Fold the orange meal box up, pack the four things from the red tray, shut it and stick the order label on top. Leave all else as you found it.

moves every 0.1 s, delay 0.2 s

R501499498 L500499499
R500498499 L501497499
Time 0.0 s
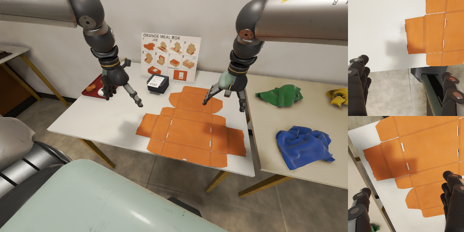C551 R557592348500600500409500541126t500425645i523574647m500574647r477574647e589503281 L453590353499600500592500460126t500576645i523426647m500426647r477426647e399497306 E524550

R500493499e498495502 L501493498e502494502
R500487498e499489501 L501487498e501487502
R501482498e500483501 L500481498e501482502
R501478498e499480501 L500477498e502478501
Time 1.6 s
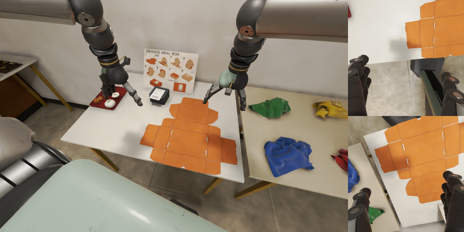C551 R557590348500600500409500541126t500425645i523574647m500574647r477574647e588503281 L453588352500600500592500460126t500576645i523426647m500426647r477426647e399498305 E524550

R501478498e499480502 L500478499e502478502
R500478498e498480502 L501478498e502478502
R500479498e498481502 L501479498e502480502
R500481499e499482502 L500481499e502480503
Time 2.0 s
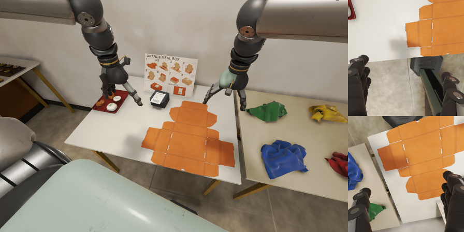C551 R557591348500600500409500541126t500425645i523574647m500574647r477574647e589503281 L453588353500600500592500460126t500576645i523426647m500426647r477426647e399498305 E524550

R501487499e500485503 L500487498e501484504
R501493498 L501493498
hold
hold
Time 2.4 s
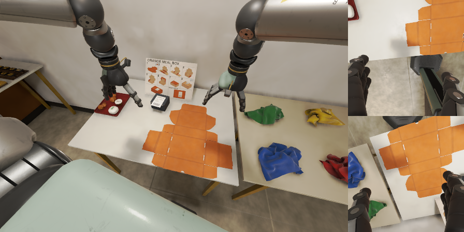C550 R557592348500600500409500541126t500425645i523574647m500574647r477574647e589504281 L453590352500600499592500460126t500576645i523426647m500426647r477426647e399498305 E524550

hold
hold
hold
E489502
E465506
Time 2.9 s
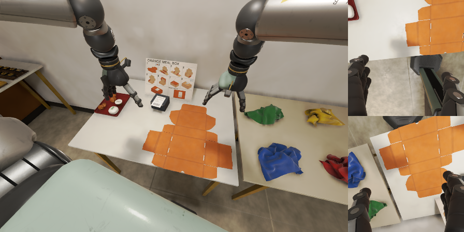C551 R557592348500600500409500541126t500425645i523574647m500574647r477574647e589503281 L453590352500600500592500460126t500576645i523426647m500426647r477426647e399497305 E524550

E435512
E416515
E419514
E443510
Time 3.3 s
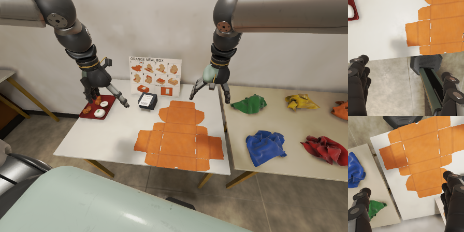C552 R538591356500600500403500526126t500425645i523574647m500574647r477574647e580502294 L435589343500600499597500475126t500576645i523426647m500426647r477426647e388497288 E514552

hold
hold
hold
hold
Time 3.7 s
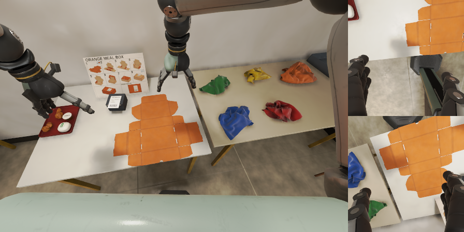C555 R508591361500600500400500502126t500425645i523574647m500574647r477574647e563502311 L410589324500600499600500499126t500576645i523426647m500426647r477426647e379496259 E500554

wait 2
B500500501
B497505510
B492512525
B489517536
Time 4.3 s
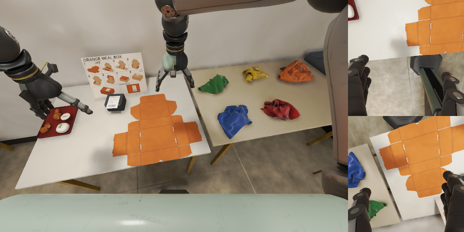C555 R507591361500600500400500502126t500425645i523574647m500574647r477574647e563502312 L410589323500600499600500500126t500576645i523426647m500426647r477426647e378496259 E500554

B489517536
B493511523
hold
hold
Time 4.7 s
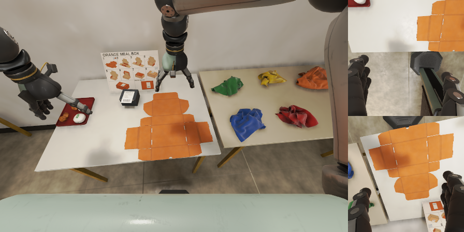C555 R507590361501600501400501501126t500425645i523574647m500574647r477574647e565501313 L410589323501600500600499500126t500576645i523426647m500426647r477426647e381496259 E500554

hold
hold
R495498496
hold
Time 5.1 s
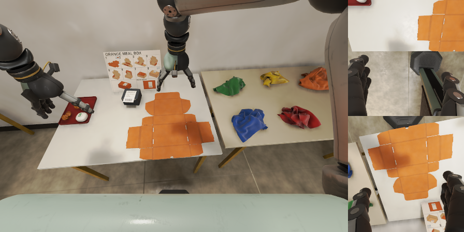C555 R508591361499600500400499502126t500425645i523574647m500574647r477574647e562502311 L410588324499600499600501500126t500576645i523426647m500426647r477426647e378495258 E500554

hold
hold
hold
R504500500
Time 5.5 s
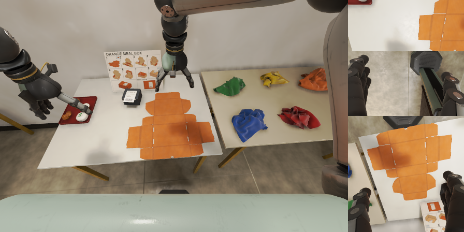C555 R507590361500600500400500501126t500425645i523574647m500574647r477574647e564502312 L410589323500600500600500500126t500576645i523426647m500426647r477426647e379496259 E500554

L501499499
L496501497501498500500
L492505495501494499500
L489509494502490498500
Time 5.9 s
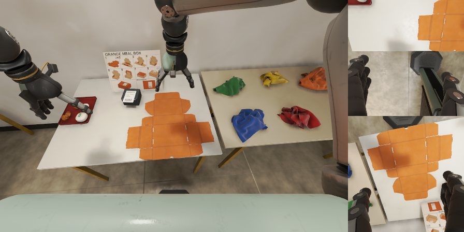C555 R506591361500600500400500502126t500425645i523574647m500574647r477574647e562502311 L409589323500600500600500501126t500576645i523426647m500426647r477426647e377497257 E500554

L487513494502487498500e487515490
L486517493503484497500e486519488
L487522492503481496500e483525486
L488528490502479495500
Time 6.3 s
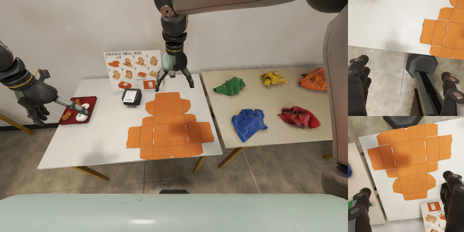C555 R507591361500600500400500502126t500425645i523574647m500574647r477574647e563502312 L404595321503600503598496520126t500576645i523426647m500426647r477426647e372504253 E500554

L492533489501478495500
L498537489501478494500
L506542489501477493500
L516544490500478492500e487553494
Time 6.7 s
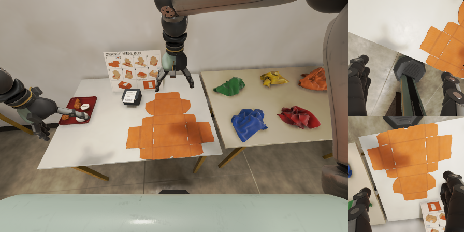C555 R507591361500600500400500502126t500425645i523574647m500574647r477574647e563502312 L400607318509599507588489546126t500576645i523426647m500426647r477426647e366515248 E500554

L526544492499480492500e490557500
L534542494498482492500e495557507
L541539495497484492500e498556511
L549536496497486492500e503555516
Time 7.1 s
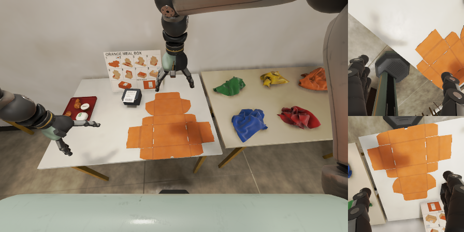C555 R507591361500600500400500501126t500425645i523574647m500574647r477574647e563502312 L408626315519598510567480571126t500576645i523426647m500426647r477426647e360537245 E500554

L553530499498488492500e507551519
L554525499498490493500e510546521
L553520497498492494500e513541523
L552515497499494495500e515535525
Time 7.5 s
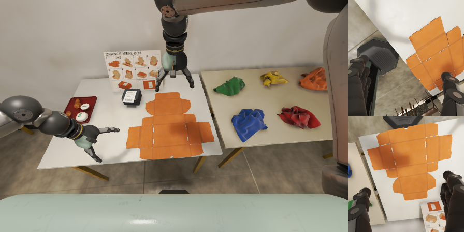C555 R507591361500600500400500502126t500425645i523574647m500574647r477574647e563502312 L429642314528595511549476584126t500576645i523426647m500426647r477426647e361560251 E500554

L546510498499496496500e514528523
L541506497499497497500e514523523
L534504497500498497500e512517518
L526502497500499498500e510513514
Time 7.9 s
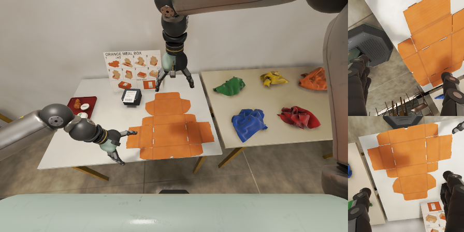C555 R507591361500600500400500502126t500425645i523574647m500574647r477574647e562502312 L450648313534593511540475588126t500576645i523426647m500426647r477426647e367575261 E500554

L518501497500499499500e508509511
L511500498
hold
hold
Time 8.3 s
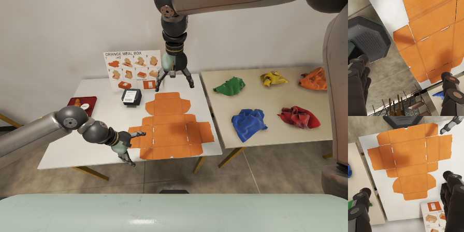C555 R506591361500600500400500502126t500425645i523574647m500574647r477574647e562501312 L460649312536593512538474589126t500576645i523426647m500426647r477426647e371581267 E500554

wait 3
L501499498
hold
L501499498
hold
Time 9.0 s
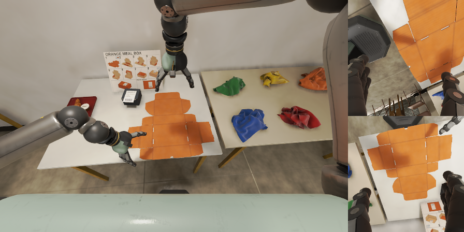C555 R506591361500600500400500502126t500425645i523574647m500574647r477574647e562502312 L460649312536593512538474589126t500576645i523426647m500426647r477426647e372581268 E500554

hold
R506505500502498500500 L511501496500495502500t500498500i500502500m500502500r500502500e507505512
R510512502503496500500 L521503493500489505500t500494500i500506500m500506500r500506500e517511526
R511525502502496500500 L528506492501486508500t500491500i500509500m500509500r500509500e529517540
R509537502502497500500 L532508492501484509500t500490500i500510500m500510500r500510500e540512554
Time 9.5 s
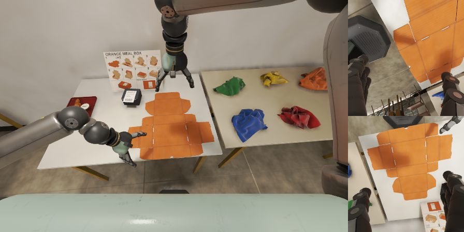C555 R507591361500600501400500500126t500425645i523574647m500574647r477574647e564502312 L462649312535593513535475590126t500575645i523426647m500426647r477426647e373582270 E500554

R506547501 L529508493500485508500t500490500i500510500m500510500r500510500e541497559
R504553500502498501500 L523508494500488506500t500492500i500511500m500511500r500511500e539483555
R503557499 L521514493499488507500t500493500i500511500m500511500r500511500e546478556
R502557498 L525521490498484509500t500494500i500511500m500511500r500511500e567475563
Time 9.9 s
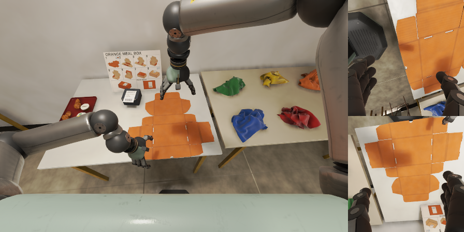C555 R510607363500600504400500496126t500425645i523574647m500574647r477574647e566509316 L473653309520596520518476596109t500565645i523438647m500438647r477438647e387586290 E500554

R503557499501499500500 L523524492498483509500t500494500i500511500m500511500r500511500e574477552
R503557499502498501500 L517522495499486508500t500493500i500511500m500511500r500511500e559487532
R502557499 L511515496499490505500t500492499i500511500m500511500r500511500e536497515
R501555498501499500500e496546508 L504506497t500491499i500505500m500505500r500505500e515499505
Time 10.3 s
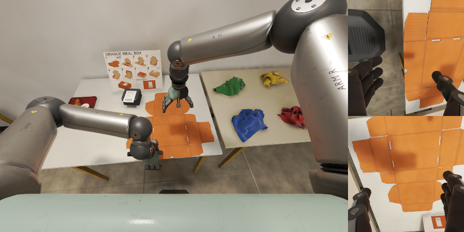C555 R511632363500600505400500494126t500425645i523574647m500574647r477574647e565523321 L482661306505598522500478598089t500557646i523451647m500451647r477451647e413576314 E500554

R500548498501499500500e496543505 L500501497t500490500i500504500m500504500r500504500
R500536499e497531503 Lt500490500i500502500m500502500r500502500
R500521499e496518501 Lt500499500
R501507499 Lt500489499i500508499m500508499r500508499
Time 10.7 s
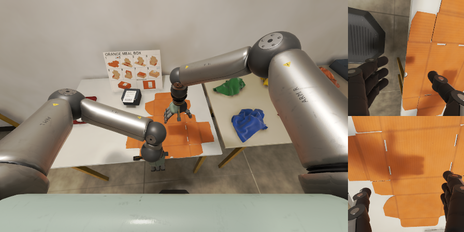C555 R512658363500600506400500492126t500425645i523574647m500574647r477574647e563543324 L485665306499598521492479597070t500547645i523460647m500460647r477460647e423574318 E500554

Lt500499500i500501500m500501500r500501500
Lt500496500
R500499499 Lt500499500
R497504500
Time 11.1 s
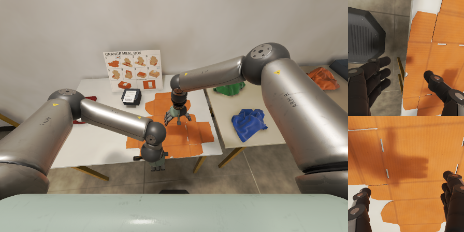C555 R512662363500600507400500492126t500425645i523574647m500574647r477574647e562545324 L485665306499598521492479597059t500541645i523464647m500464647r477464647e423575318 E500554

R491514501499500500500
R484523503497500500500
R478530504496500500500e467540495
R479531504496500500500e467545491
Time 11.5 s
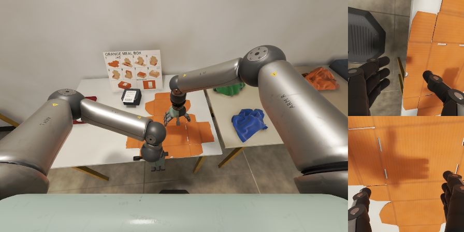C555 R510664363500600506400500492126t500425645i523574647m500574647r477574647e560548325 L485665306499598521492479597060t500540645i523462647m500462647r477462647e423575318 E500554

R485528501e473540490
R492521500500500500500e480530491
R496519498500500500500e483524491
R498514498
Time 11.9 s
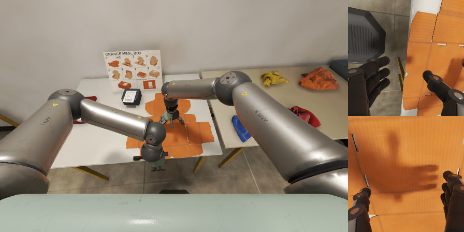C555 R502678365500600500400500492126t500425645i523574647m500574647r477574647e548564321 L485665306499598521492479597060t500540645i523462647m500462647r477462647e423575317 E500554

R499506499
hold
hold
hold
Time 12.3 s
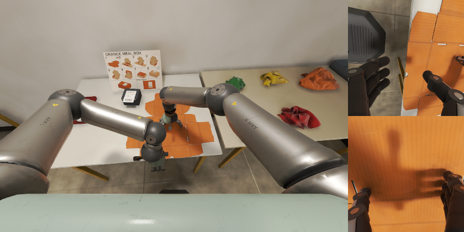C555 R500684365500600500400500492126t500425645i523574647m500574647r477574647e543571319 L485665306499598521492479597060t500540645i523462647m500462647r477462647e423575318 E500554

hold
hold
R501498497
hold
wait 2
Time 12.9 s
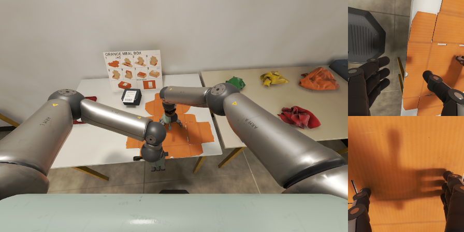C555 R500684365500600500400500492126t500425645i523574647m500574647r477574647e543570319 L485665306499598521492479597060t500540645i523462647m500462647r477462647e423575318 E500554

hold
R501501499
R501502499
R501502498
R501502498
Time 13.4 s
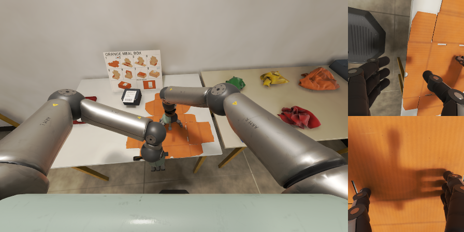C555 R501684365500600500400500492126t500425645i523574647m500574647r477574647e543571319 L485665306499598521492479597060t500540645i523462647m500462647r477462647e423575318 E500554

R501502498
R500502499
R500502499
R501503498
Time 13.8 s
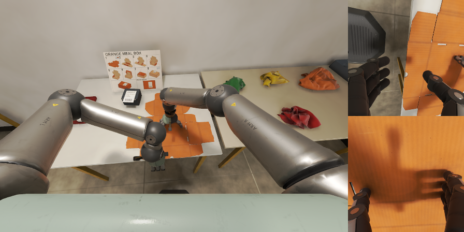C555 R501686365500600500400500492126t500425645i523574647m500574647r477574647e542572318 L485665306499598521492479597060t500540645i523462647m500462647r477462647e423575318 E500554

R501503498
R501503494
R500502488
R500502482
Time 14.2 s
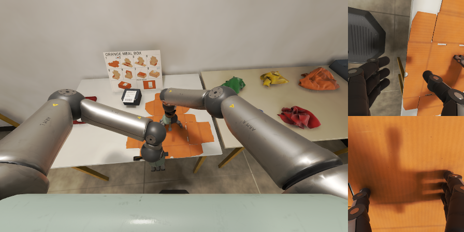C555 R501687365500600500400500492126t500424645i523574647m500574647r477574647e542573318 L485665306499598521492479597060t500540645i523462647m500462647r477462647e423575318 E500554

R501502480
R501502483
R501502490
hold
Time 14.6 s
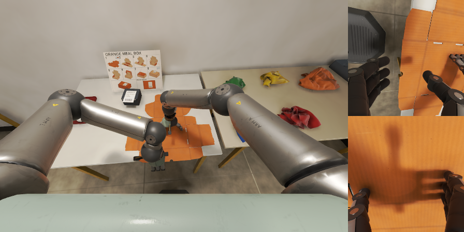C555 R500687359500600501400500492126t500423645i523574646m500574646r477574647e547571320 L485665306499598521492479597060t500540645i523462647m500462647r477462647e423575318 E500554

hold
R501495497t500503500i500498500m500498500r500498500 L500508497505500501500t500498500i500502500m500502500r500502500e510500503
R502488497t500506500i500494500m500494500r500495500 L499517495511500501500t500495500i500505500m500505500r500505500e524502505
R505486498501500500500t500509500i500491500m500492500r500492500 L499523493516501502500t500491500i500509500m500509500r500509500e541505507
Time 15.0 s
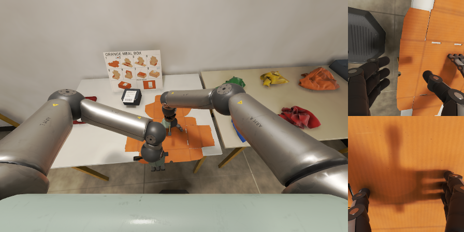C555 R500686358500600500400500492126t500423644i523574646m500574646r477574647e548571320 L485665306499598522492478597060t500540645i523462647m500462647r477462647e423575318 E500554

R507488498t500510500i500490500m500490500r500490500 L498526492518501502500t500489500i500511500m500511500r500511500e560505506
R509493497501500500500t500511500i500490500m500490500r500489500 L499524492517501501500t500488500i500512500m500512500r500512500e574501503
R511496498502501500500t500509500i500490500m500489500r500489500 L499519494514501501500t500488500i500512500m500512500r500512500e582495497
R510498498t500507500i500496500m500496500r500491500 L499509498508500501500t500488500i500512500m500512500r500512500e555493495
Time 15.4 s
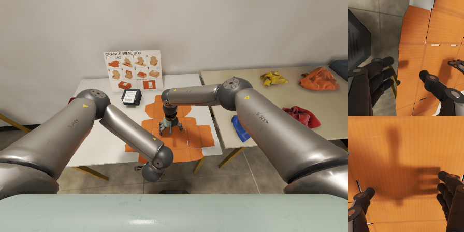C555 R502681357500600501400500492109t500435645i523562647m500562647r477562647e553567322 L484677303498589546494453588040t500531645i523473647m500473647r477473647e450577320 E500554

R510498498502500500500t500506500i500496500m500496500r500496500 L500503499t500488500i500506500m500506500r500506500
R509498498502500500500t500503500i500500499m500500499r500501500 Lt500494500i500506500m500506500r500506500
R509498498t500507501i500492500m500492500r500494500 Li500501500m500501500r500501500
R510498498502500500500t500497500i500499500m500499500r500499500 Lt500496498i500504499m500504499r500504499
